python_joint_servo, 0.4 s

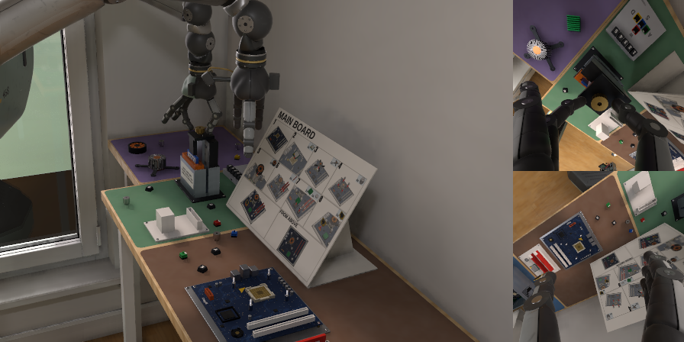R joints 123 0 -123 70 -70 42 68, 605 -14 334, 0 0 -100, 0 100 0, 126, tips 0 -75 145, 23 74 147, 0 74 147, -23 74 147. L joints 119 64 -128 107 -76 9 -75, 481 404 191, 0 0 -100, 91 -42 0, 38, tips 0 30 145, 23 -92 138, 0 -26 147, -23 -96 134. Torso joints 783. Base. Camera 577 -1246 818, 4 91 -42, 100 -2 4
right.servo_j([2.155, 0.001, -2.153, 1.227, -1.220, 0.734, 1.188])
right.gripper.move(0.126)
right.move_thumb(0.000, -0.075, 0.145)
right.move_index(0.023, 0.074, 0.147)
right.move_middle(0.000, 0.074, 0.147)
right.move_ring(-0.023, 0.074, 0.147)
left.servo_j([2.080, 1.112, -2.228, 1.861, -1.320, 0.153, -1.307])
left.gripper.move(0.038)
left.move_thumb(0.000, 0.030, 0.145)
left.move_index(0.023, -0.092, 0.138)
left.move_middle(0.000, -0.026, 0.147)
left.move_ring(-0.023, -0.096, 0.134)
torso.move(0.783)
base.move(0.000, 0.000, 0.000)

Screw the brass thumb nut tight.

right.servo_j([2.153, 0.001, -2.153, 1.228, -1.219, 0.732, 1.189])
left.servo_j([2.018, 1.123, -2.148, 1.850, -1.351, 0.135, -0.353])
left.move_thumb(0.000, 0.029, 0.145)
left.move_index(0.023, -0.102, 0.130)
left.move_middle(0.000, -0.027, 0.147)
left.move_ring(-0.023, -0.102, 0.129)
torso.move(0.784)
